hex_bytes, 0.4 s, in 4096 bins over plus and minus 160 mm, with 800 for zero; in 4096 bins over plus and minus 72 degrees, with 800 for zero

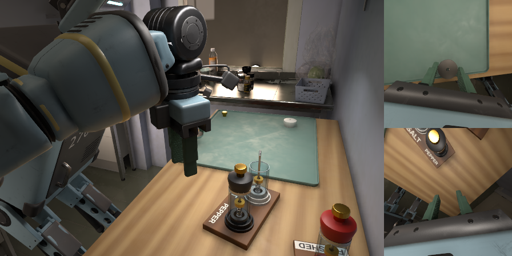R -27 232 380, 0 100 0, 48 0 -88, 39. L -3 393 845, 21 96 -18, -67 0 -75, 46. Base. Camera 1272, -2 41 91, 100 5 0

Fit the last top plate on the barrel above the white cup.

800800800800800800A44B739776DC800800800A25800800800
